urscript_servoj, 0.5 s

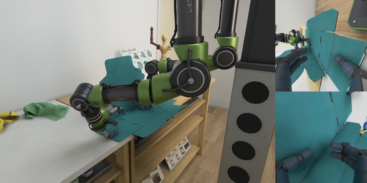R joints -18 -10 95 1 -83 -47, 419 -39 22, 29 60 -74, 31 67 67, 40, tips 0 -28 129, 12 29 130, -12 29 131. L joints 26 -13 95 20 -90 -113, 347 182 50, 7 -88 -47, -4 47 -88, 67, tips 0 41 144, 12 -43 145, -12 -43 145. Torso joints 757. Base. Camera -169 694 436, 59 -74 -32, -79 -62 -1
servoj([-0.3094, -0.1684, 1.6505, 0.0213, -1.4530, -0.8225]) # right
rq_move(175) # right
set_thumb([0.000, -0.028, 0.129]) # right
set_index([0.012, 0.029, 0.130]) # right
set_middle([-0.012, 0.029, 0.131]) # right
servoj([0.4555, -0.2300, 1.6521, 0.3554, -1.5728, -1.9734]) # left
rq_move(119) # left
set_thumb([0.000, 0.041, 0.144]) # left
set_index([0.012, -0.043, 0.145]) # left
set_middle([-0.012, -0.043, 0.145]) # left
set_torso([0.757])
set_base([0.000, 0.000, 0.0000])

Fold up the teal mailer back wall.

servoj([-0.3900, -0.1046, 1.5637, 0.0333, -1.4196, -0.7092]) # right
rq_move(137) # right
set_thumb([0.000, -0.048, 0.134]) # right
servoj([0.5151, -0.1154, 1.5398, 0.3419, -1.6042, -2.0550]) # left
rq_move(108) # left
set_thumb([0.000, 0.046, 0.144]) # left
set_torso([0.756])
set_base([0.000, 0.000, -0.0004])
